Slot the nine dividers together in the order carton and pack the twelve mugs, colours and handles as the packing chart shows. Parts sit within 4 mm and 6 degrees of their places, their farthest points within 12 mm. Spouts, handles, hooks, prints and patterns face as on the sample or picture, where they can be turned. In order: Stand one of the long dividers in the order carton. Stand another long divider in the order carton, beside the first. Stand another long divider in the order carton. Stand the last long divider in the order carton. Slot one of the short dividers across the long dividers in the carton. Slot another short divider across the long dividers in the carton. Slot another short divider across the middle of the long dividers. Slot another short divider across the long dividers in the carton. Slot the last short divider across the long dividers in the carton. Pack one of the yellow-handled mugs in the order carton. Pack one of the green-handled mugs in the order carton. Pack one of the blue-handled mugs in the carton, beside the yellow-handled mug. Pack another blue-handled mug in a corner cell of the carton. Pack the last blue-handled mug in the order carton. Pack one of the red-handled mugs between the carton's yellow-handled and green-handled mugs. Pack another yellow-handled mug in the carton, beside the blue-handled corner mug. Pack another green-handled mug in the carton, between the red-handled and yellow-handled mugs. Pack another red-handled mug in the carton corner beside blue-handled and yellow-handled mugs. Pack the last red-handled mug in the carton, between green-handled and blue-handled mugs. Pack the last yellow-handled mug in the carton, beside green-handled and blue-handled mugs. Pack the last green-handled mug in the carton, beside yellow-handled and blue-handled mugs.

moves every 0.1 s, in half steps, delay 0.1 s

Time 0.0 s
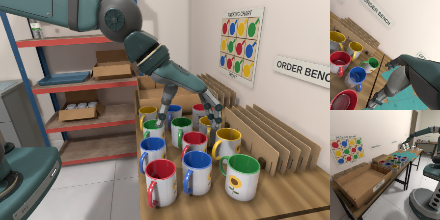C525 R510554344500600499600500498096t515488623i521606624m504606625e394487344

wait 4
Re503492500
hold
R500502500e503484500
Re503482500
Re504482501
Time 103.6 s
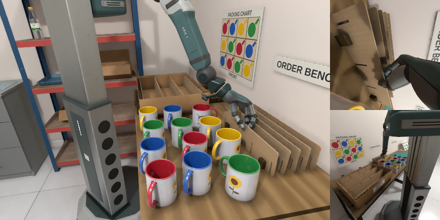C525 R570594408510577437599500516000t515538624i520552625m504552625e498475456

Rt505534481
Rt505534481i501476487m500487492
hold
Ri498477487
hold
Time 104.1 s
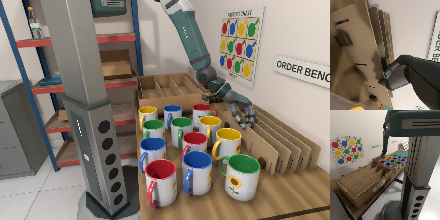C525 R570594408511577437599500516000t516540624i521551625m509552625e498475456

R497492500
R497480500
R500456500
R501430498
R500412497
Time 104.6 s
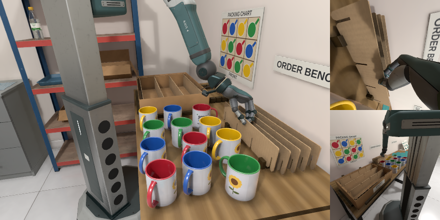C525 R570587409511577437599499516000t516540624i521551625m508552625e499469456

R498406499
R498410499t505534481i498478488m497486492
R497424500
R494452511500498500500
R489476529500496500500m501489494
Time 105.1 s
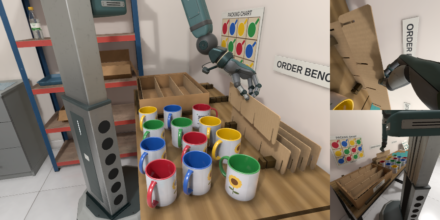C525 R570564409511577437599499517000t516540623i521552625m503551624e501444454

R477492558500492500500i498477487m502491495
R468496583500490500500
R459498596500488500500
R453500600500488500500
R450500598500488500500
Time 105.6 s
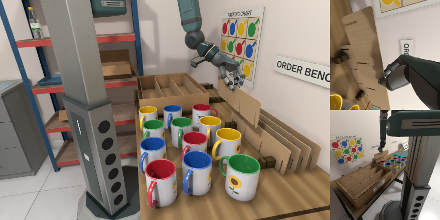C525 R560562432517577439597499526000t516540623i521552625m502551625e504434462

R447500595500486500500
R445500591500486500500
R440502588500488500500
R437500585500488500500t504534481m503490494
R435500581500488500500
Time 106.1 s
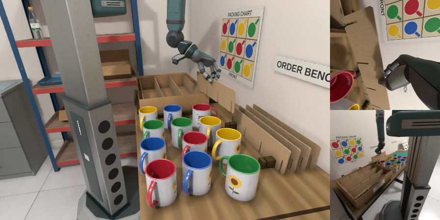C525 R544562456525577441592499538000t516540623i521552625m503551625e508431472

R433500577500488500500
R431500573500486500500t503533482m500488493
R428500571500486500500
R426500567502486501500
R424500563500486500500
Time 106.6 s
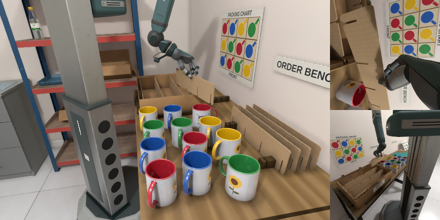C525 R527562474532577445587499548000t516540623i521552625m505552625e510434481

R423500557500486500500
R429500549500488500500
R436500540501490498500
R455502527501492498500
R478502513
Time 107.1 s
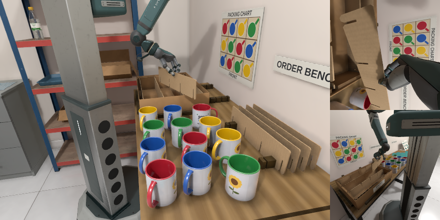C525 R508562487538577449581498558000t516540623i521552625m504552625e513443491

R492500504
hold
R500500500
hold
B499500501
B493500508
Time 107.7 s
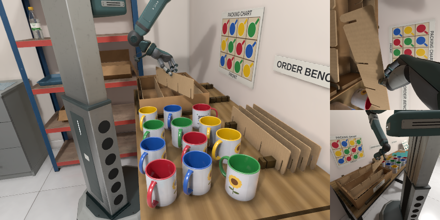C525 R506562489539577449581498559000t516540623i521552625m504552625e513445492

B482500520
B469499529
R494498498 B457499535
B448499544
B442499554
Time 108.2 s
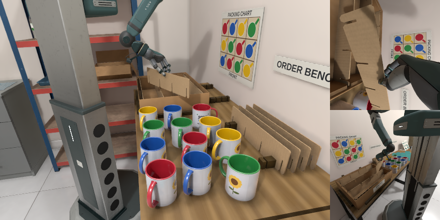C525 R496562488545577455572498569000t516540623i521552625m504552625e504445493

B439498561
B438498565
B439498564
B444498560
B451499554
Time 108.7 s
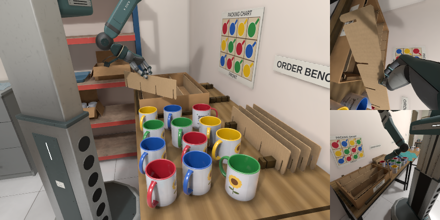C525 R474562479555577467554498584000t516540623i521552625m504552625e482446486

R502500504499500502500 B460499544
B471500533
B484501519
R503502502 B494501506
R503502502 B495501497
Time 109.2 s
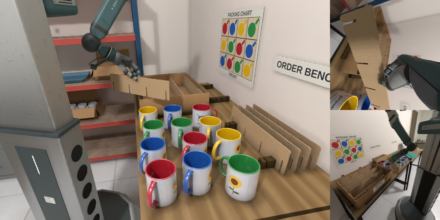C525 R465562472558577474543498590000t516540623i521552625m504552625e469445479

B488501489
B479501480
B470501471
B463502462
R500500500 B457502455
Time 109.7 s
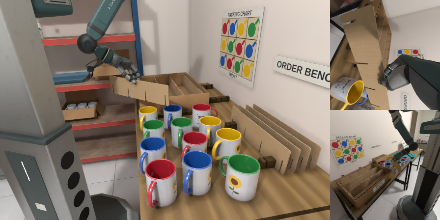C525 R465562453555577469551498586000t516540623i521552625m504552625e470445459

B451503450
B445503445
B441504440
B437504435
R500500500 B434505432
